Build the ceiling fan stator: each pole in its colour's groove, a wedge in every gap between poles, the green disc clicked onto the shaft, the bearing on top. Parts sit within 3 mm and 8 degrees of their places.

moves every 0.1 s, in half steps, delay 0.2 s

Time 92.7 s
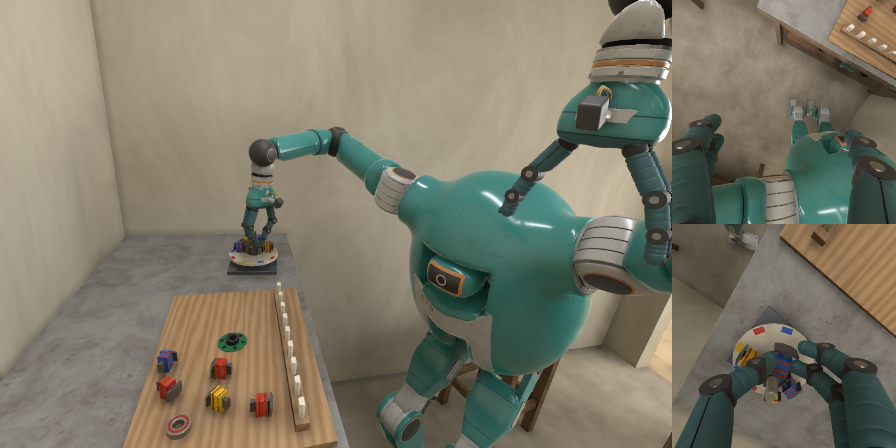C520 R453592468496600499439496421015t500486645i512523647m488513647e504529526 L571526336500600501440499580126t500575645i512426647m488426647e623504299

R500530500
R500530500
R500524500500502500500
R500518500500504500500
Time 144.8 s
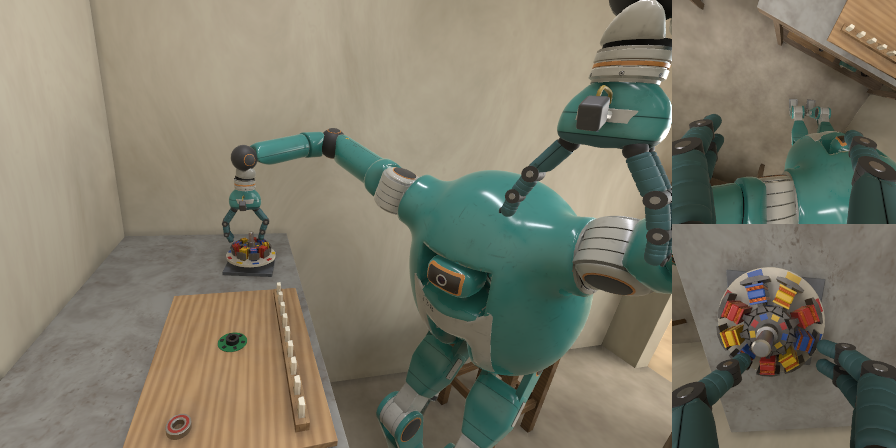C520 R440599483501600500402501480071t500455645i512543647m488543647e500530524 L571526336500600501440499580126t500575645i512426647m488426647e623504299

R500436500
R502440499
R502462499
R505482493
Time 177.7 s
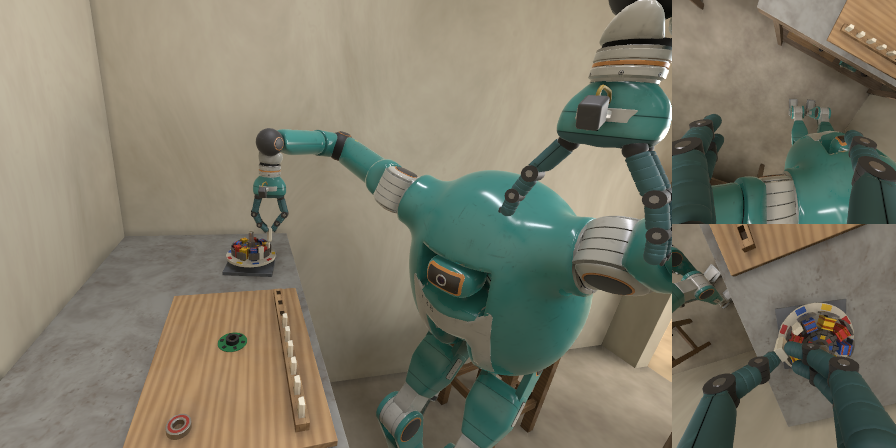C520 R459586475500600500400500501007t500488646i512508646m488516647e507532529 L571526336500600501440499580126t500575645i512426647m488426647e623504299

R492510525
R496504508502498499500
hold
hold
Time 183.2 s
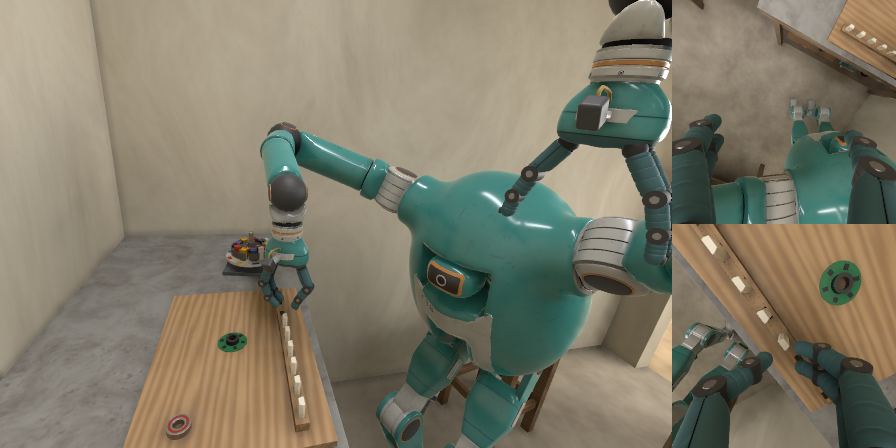C520 R481599400501600500404501529023t500479646i512519646m488519646e469526472 L571526336500600501440499580126t500575645i512426647m488426647e623504299

R501536502t500504499i500497500m500497500
R501530502t500507498i500495499m500495499
R501520502t500500501i500499500m500499500
R500510500t500502500i500497499m500497499
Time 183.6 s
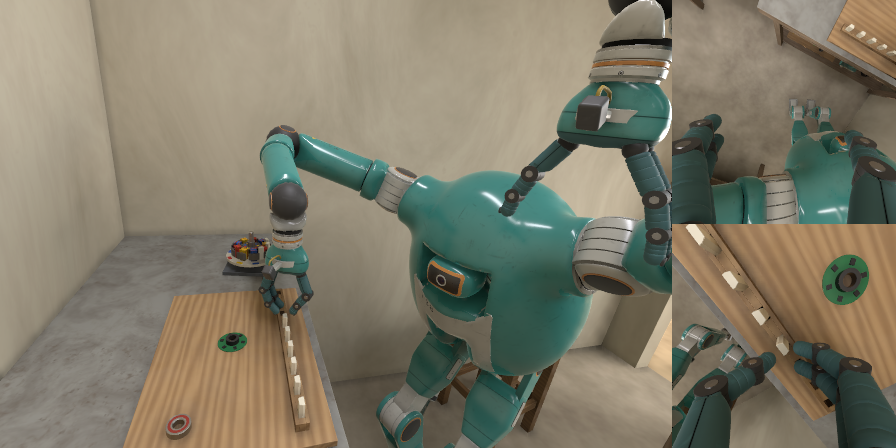C520 R481604400500600500404500529018t500483644i512518647m488518647e468528471 L571526336500600501440499580126t500575645i512426647m488426647e623504299

Rt500496502i500501501m500501501
hold
hold
Rt500505500i500496500
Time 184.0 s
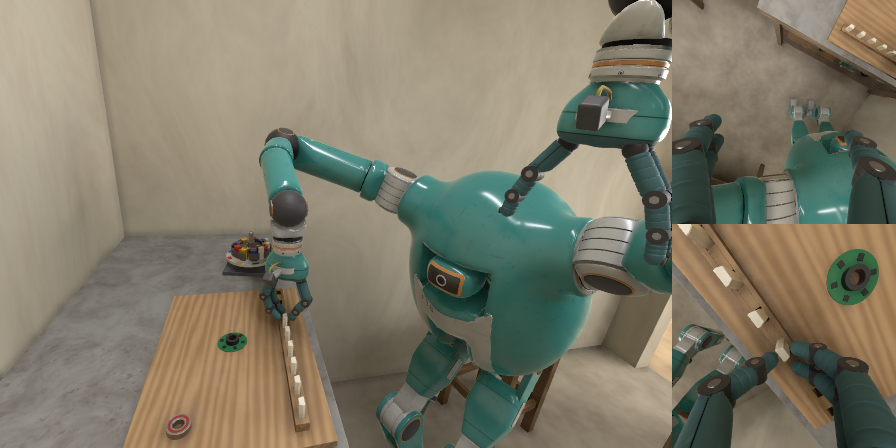C520 R481607401500600500404500529015t500484645i512516646m488516646e468529471 L571526336500600501440499580126t500575645i512426647m488426647e623504299

Rt500505500
Rt500505500i500495500
Ri500495499
Ri500495499
Rt500501500i500495499
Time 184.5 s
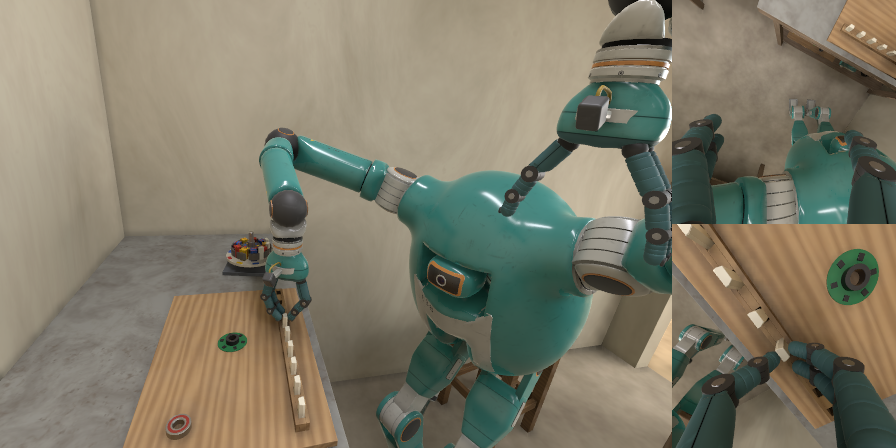C520 R481607401500600500404500529009t500488645i512512647m488516647e468529471 L571526336500600501440499580126t500575645i512426647m488426647e623504299

Rt500502500i500495499
Ri500494499
Rt500504499i500494498
Rt500505498i500493497
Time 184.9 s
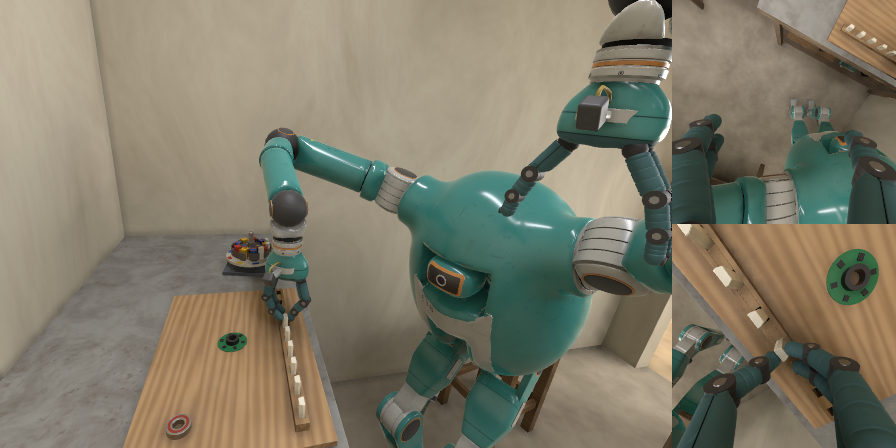C520 R481607401500600500404500529007t500488646i512509646m488516647e468529471 L571526336500600501440499580126t500575645i512426647m488426647e623504299

Rt500506498i500493497
Rt500506497
R500498500t500504498i500497499
R500490500t500502499i500498499
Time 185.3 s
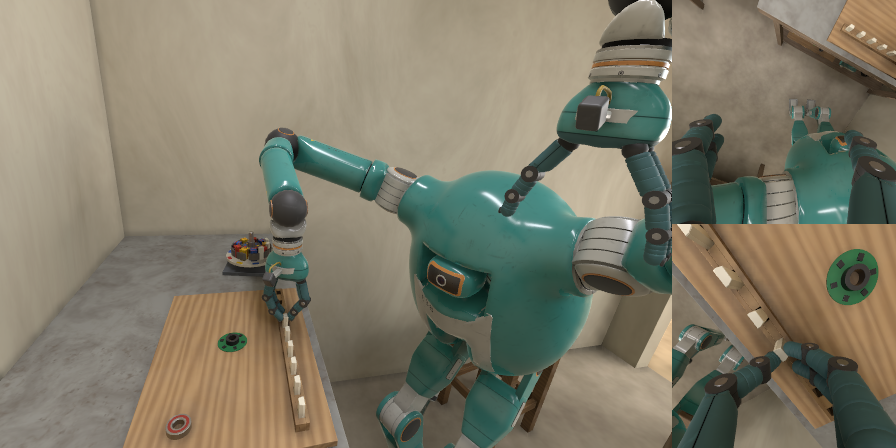C520 R481607401500600500404500529006t500489646i512508646m488516647e468529471 L571526336500600501440499580126t500575645i512426647m488426647e623504299

R500476500
R500448503501498502500i500496499
R496422511501496502500
R485416538500488500500
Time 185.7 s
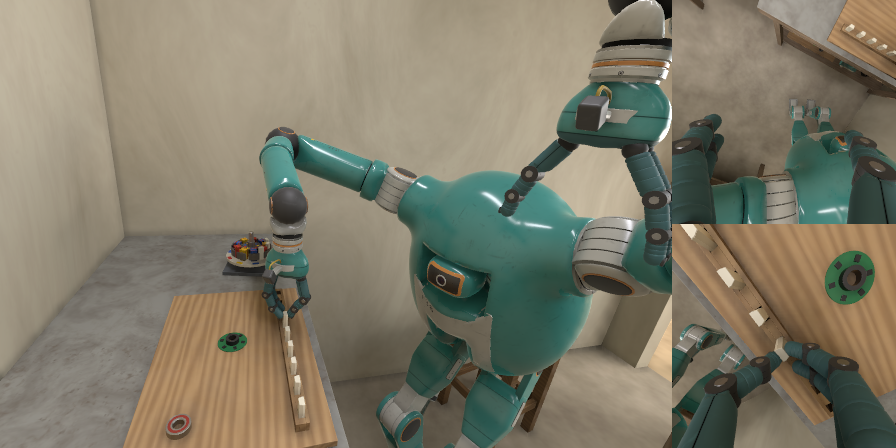C520 R481605401500600500404500529006t500489646i512509647m488516647e468528472 L571526336500600501440499580126t500575645i512426647m488426647e623504299

R473426568500478500500
R463454594500468500500e536496602
R458478611500462500500e547506612
R456494618500460500500e557512611
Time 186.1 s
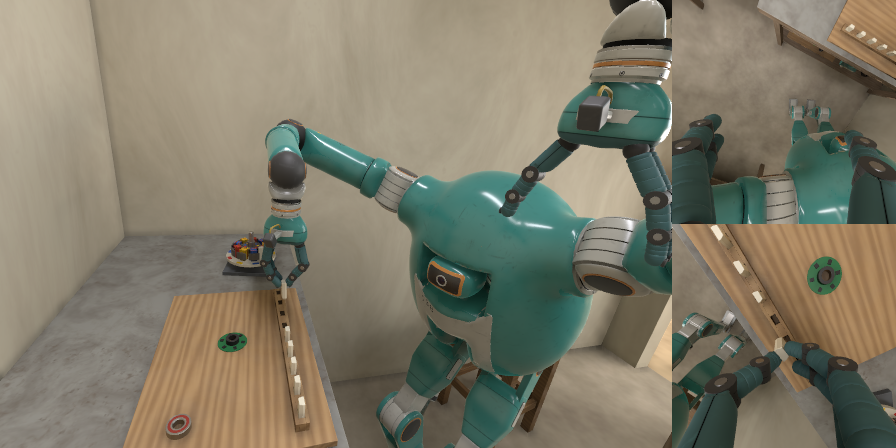C520 R478588409499600500402500520006t500489646i512509647m488516647e472524483 L571526336500600501440499580126t500575645i512426647m488426647e623504299

R453500620502460499500
R452500619500460500500
R453500617501460502500
R453500620501458502500
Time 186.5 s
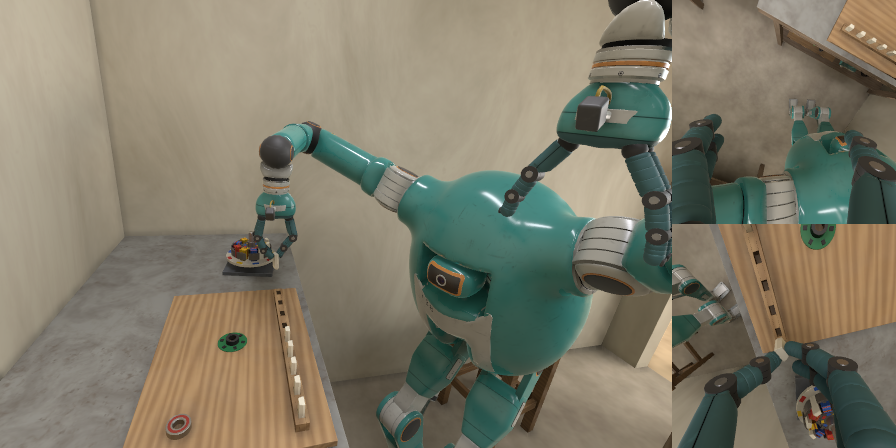C520 R469585434500600499400500492006t500489646i512509647m488516647e484526507 L571526336500600501440499580126t500575645i512426647m488426647e623505299

R453500620501458502500
R453500617501460502500
R453500617503460500500e550514537
R455504613503460500500e541516529
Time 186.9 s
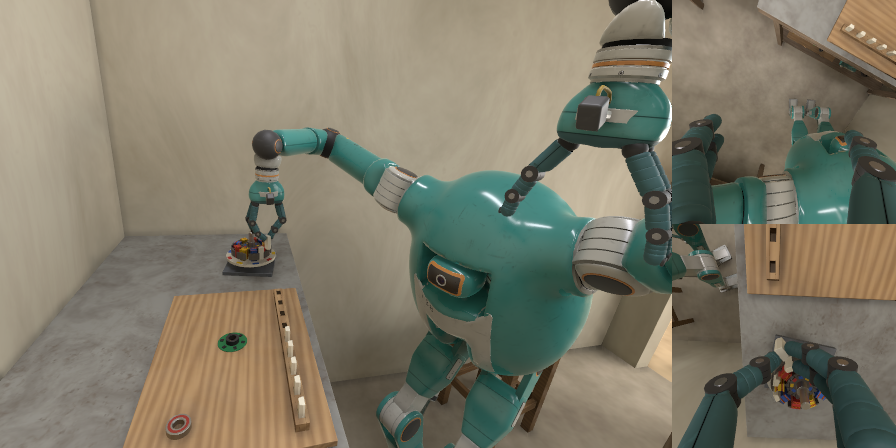C520 R459585460500600499407499463006t500489646i512509647m488516647e499530523 L571526336500600501440499580126t500575645i512426647m488426647e623504299

R458508604500464500500e533512522
R469512576500472500500e520506512
R484514544501484502500
R492512519501492502500
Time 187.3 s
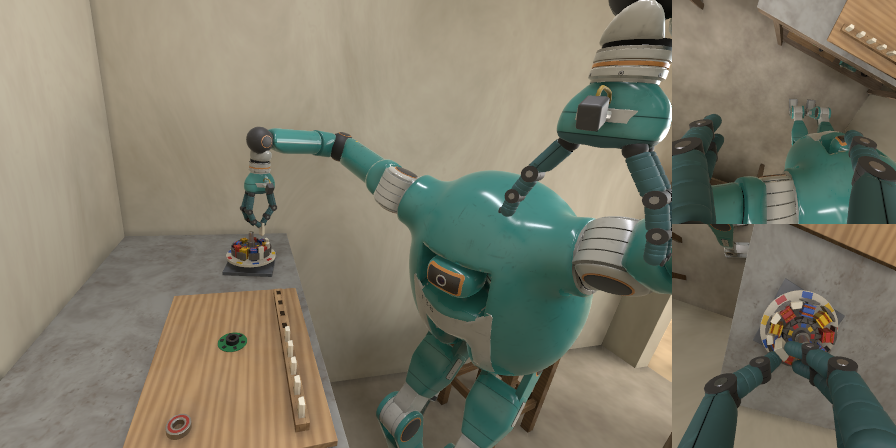C520 R450586485500600499421500438006t500489646i512509647m488516647e509533530 L571526336500600501440499580126t500575645i512426647m488426647e623504299

R497504505501498502500
hold
hold
R500500497498502501500
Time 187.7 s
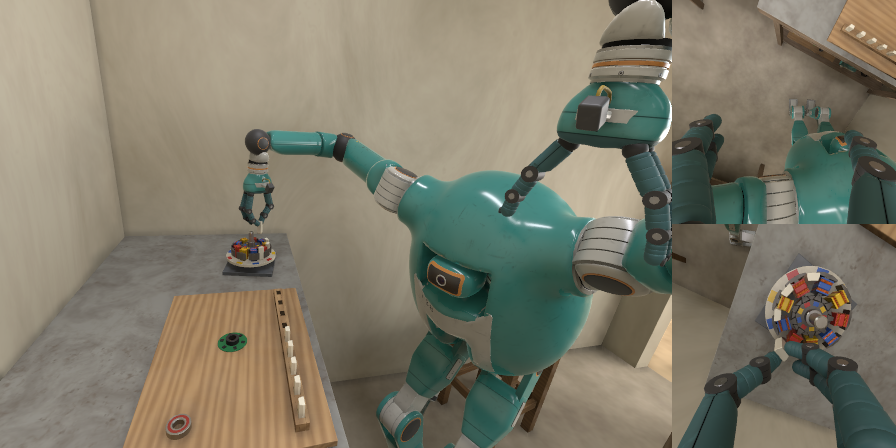C520 R447588491500600500426500433006t500489646i512509647m488516647e510534531 L571526336500600501440499580126t500575645i512426647m488426647e623504299

R500500497496502501500
R499500498496504501500
R499502498496504501500
R499510498
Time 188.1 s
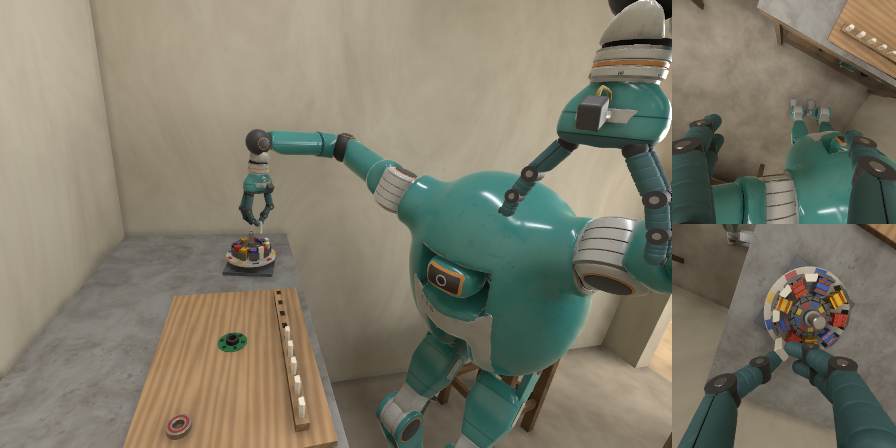C520 R447588491499600499426498433006t500489646i512509647m488516647e511534531 L571526336500600501440499580126t500575645i512426647m488426647e623504299

R500518500
R500526500
R500530500
R500530500
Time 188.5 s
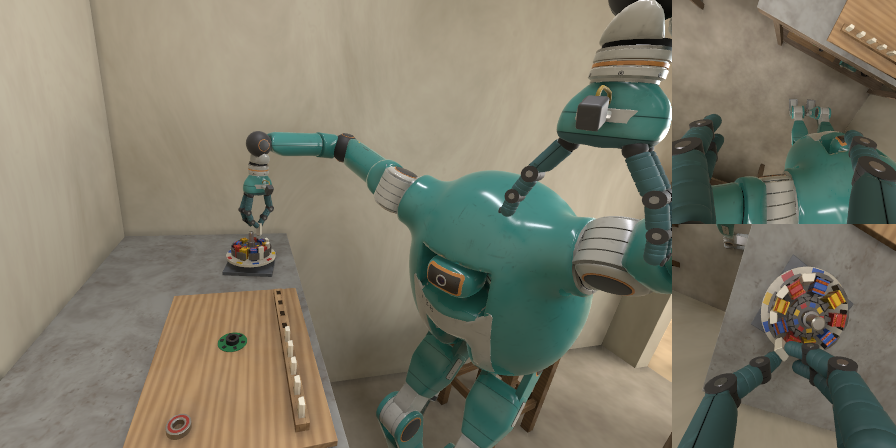C520 R447590490499600497424497435006t500489646i512509647m488516647e511534531 L571526336500600501440499580126t500575645i512426647m488426647e623504299

R500528500498498501500
R500520500498494501500
R500514500500492500500
hold
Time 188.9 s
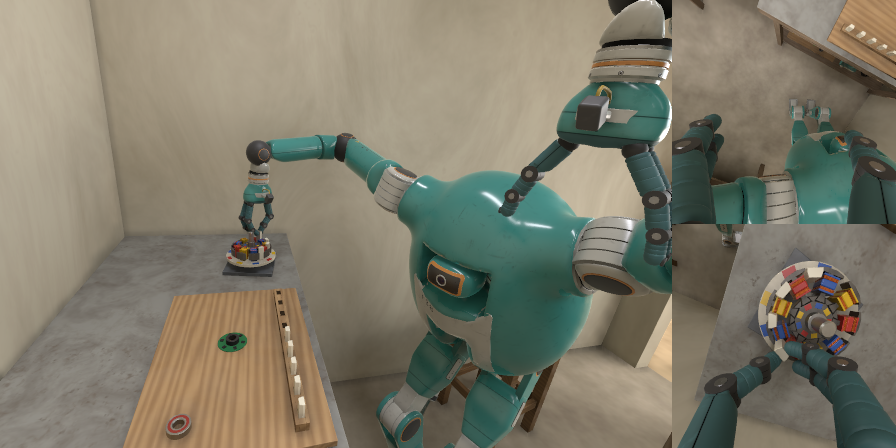C520 R447597490498600496425496434006t500489646i512509647m488516647e511534531 L571526336500600501440499580126t500575645i512426647m488426647e623504299

R499502498500498500500
R500500500i500497499
hold
hold
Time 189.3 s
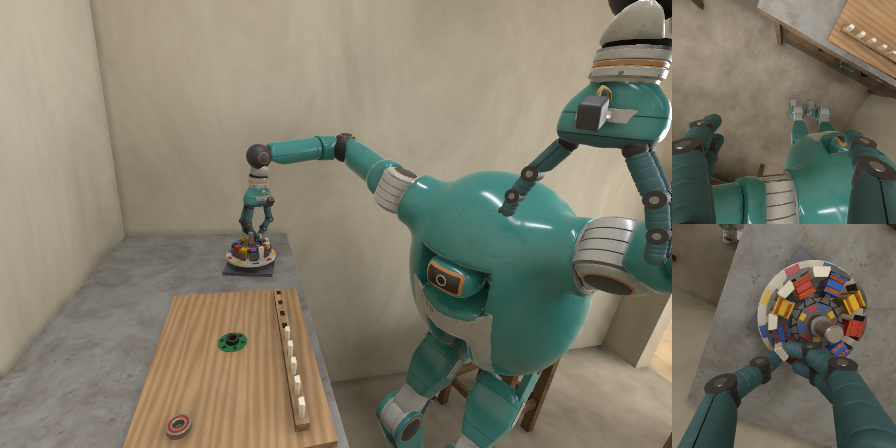C520 R447599490498600496427496431006t500489646i512508647m488516647e511534531 L571526336500600501440499580126t500575645i512426647m488426647e623504299

Rt500501499i500499499
R500496500t500499500i500499500
R500480500t500498500i500501500m500502500
R500462497500498500500t500497500i500503500m500503500e497506500
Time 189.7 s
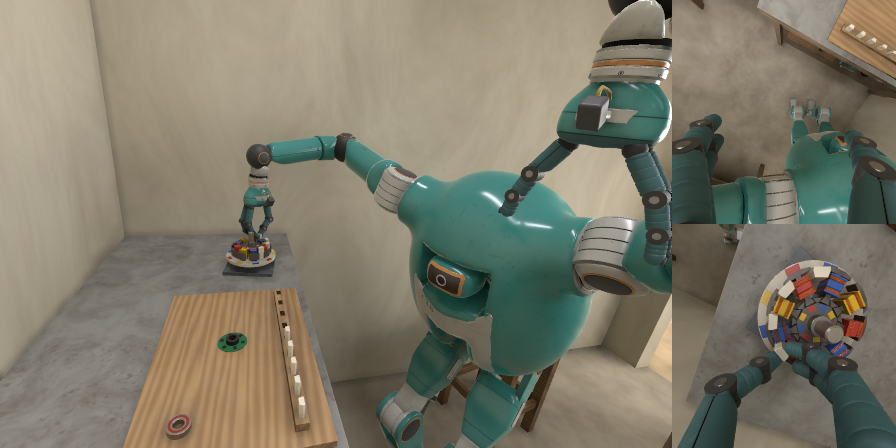C520 R447599490498600496428496431007t500489646i512509647m488516647e511534531 L571526336500600501440499580126t500575645i512426647m488426647e623504299

R506448485500488500500t500496500i500504500m500505500
R512444470501472502500t500493500i500510500m500507500
R520458445501452502500m500503500
R526476425501434502500m500499500
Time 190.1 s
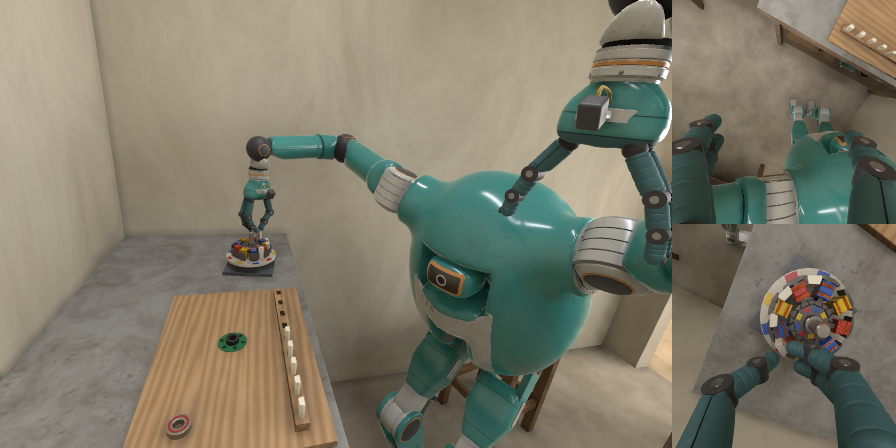C520 R447591489498600496430496429012t500486646i512511647m488519647e511534531 L571526336500600501440499580126t500575645i512426647m488426647e623504299

R530490414501422502500
R532498412501420502500e459498474
R531500411501420502500
R531500411501420502500
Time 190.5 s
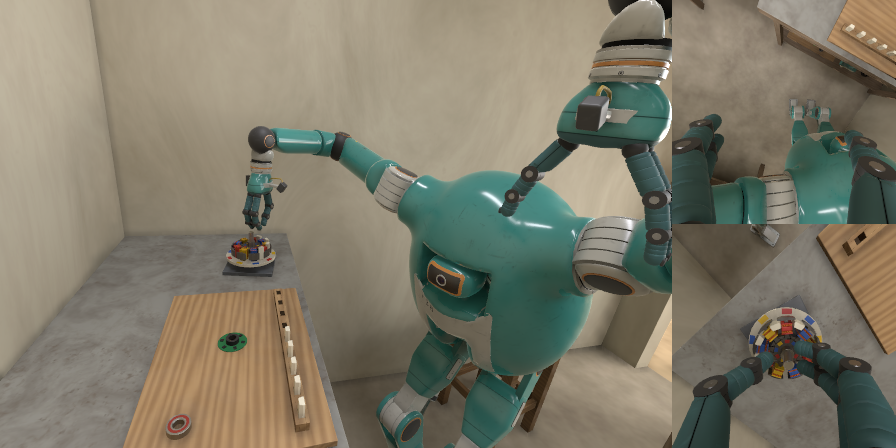C520 R453585474499600497469496405023t500480646i512519647m488521647e506533528 L571526336500600501440499580126t500575645i512426647m488426647e623504299

R534500411501418502500
R534500411501418502500
R531502411500420500500
R532500410500420500500
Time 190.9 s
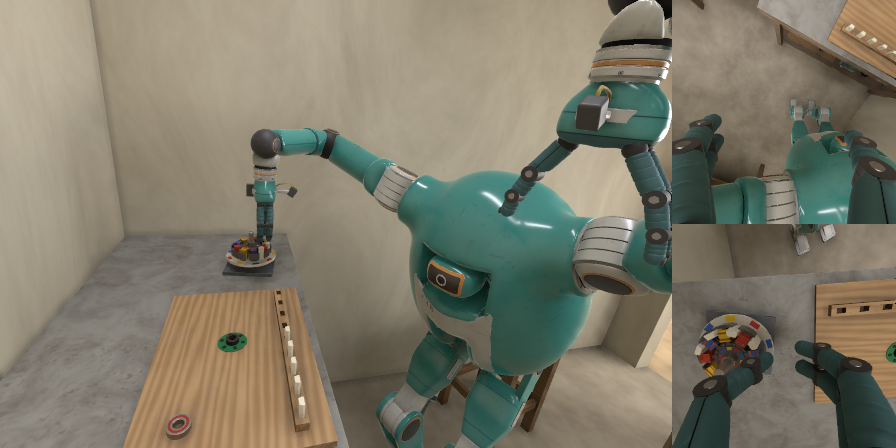C520 R460585454499600498530498405023t500480646i512520647m488520647e496530521 L571526336500600501440499580126t500575645i512426647m488426647e623504299

R532500410501420502500
R532500412501420502500
R531500411500418500500e456478423
R531500411500420500500
